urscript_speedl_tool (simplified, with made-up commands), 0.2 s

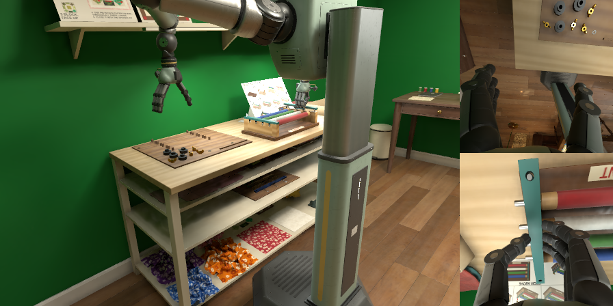R 451 376 1891, -3 100 6, -73 2 -68, 16, tips 0 -18 145, 23 16 146, 0 16 147, -23 16 147. L -232 209 1165, 0 100 0, 74 0 67, 126, tips 0 76 145, 23 -74 147, 0 -74 147, -23 -74 147. Base. Camera 503, -2 34 94, 100 5 0

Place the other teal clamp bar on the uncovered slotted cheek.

right: speedl(in_tool([0.005, 0.000, 0.023, 0.03, -0.05, 0.00]), a=5)
right: rq_move(253)
right: set_thumb([0.000, 0.000, 0.000])
right: set_index([0.000, 0.000, 0.000])
right: set_middle([0.000, 0.000, 0.000])
right: set_ring([0.000, 0.000, 0.000])
left: speedl(in_tool([0.000, 0.000, 0.000, 0.00, 0.00, 0.00]), a=5)
left: rq_move(0)
left: set_thumb([0.000, 0.000, 0.000])
left: set_index([0.000, 0.000, 0.000])
left: set_middle([0.000, 0.000, 0.000])
left: set_ring([0.000, 0.000, 0.000])
set_base([0.000, 0.000, 0.00])
